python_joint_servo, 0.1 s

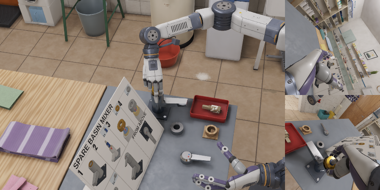R joints 88 45 -87 65 123 -78 -75, 623 -259 133, 3 0 -100, 0 100 0, 42, tips 15 18 124, 24 75 126, 6 75 126, -10 40 66, -22 39 59. L joints 16 16 10 143 21 -68 109, 521 234 336, 72 -67 15, -69 -70 18, 96, tips 15 12 123, 21 -106 124, 4 -106 125, -13 -107 122, -28 -104 102. Torso joints 648. Camera 685 781 1218, 0 -68 -73, -99 8 -7
right.servo_j([1.543, 0.789, -1.517, 1.131, 2.150, -1.363, -1.302])
right.gripper.move(0.042)
right.move_thumb(0.015, 0.018, 0.124)
right.move_index(0.024, 0.075, 0.126)
right.move_middle(0.006, 0.075, 0.126)
right.move_ring(-0.010, 0.040, 0.066)
right.move_little(-0.022, 0.039, 0.059)
left.servo_j([0.277, 0.284, 0.166, 2.504, 0.375, -1.191, 1.906])
left.gripper.move(0.096)
left.move_thumb(0.015, 0.012, 0.123)
left.move_index(0.021, -0.106, 0.124)
left.move_middle(0.004, -0.106, 0.125)
left.move_ring(-0.013, -0.107, 0.122)
left.move_little(-0.028, -0.104, 0.102)
torso.move(0.648)

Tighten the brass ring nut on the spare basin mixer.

right.servo_j([1.542, 0.807, -1.518, 1.164, 2.136, -1.320, -1.239])
right.gripper.move(0.027)
right.move_thumb(0.016, 0.038, 0.120)
right.move_index(0.023, 0.068, 0.124)
right.move_middle(0.006, 0.068, 0.123)
right.move_ring(-0.010, 0.040, 0.064)
right.move_little(-0.021, 0.039, 0.058)
